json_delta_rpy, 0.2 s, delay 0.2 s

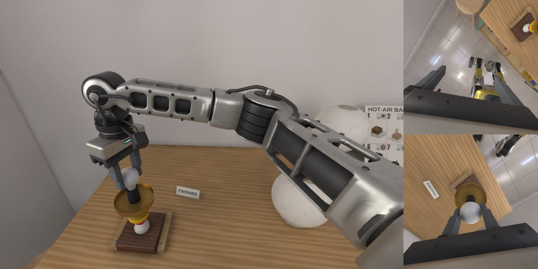R 488 -26 224, 0 0 -100, -61 79 0, 44. L 284 259 358, 0 0 -100, 0 -100 0, 110. Base. Camera 122 -40 516, 79 -39 -48, -44 -90 0

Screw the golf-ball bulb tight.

{"right": {"rotation": {"roll": 0.0, "pitch": 0.0, "yaw": -23.5}, "grip": 0.37}}
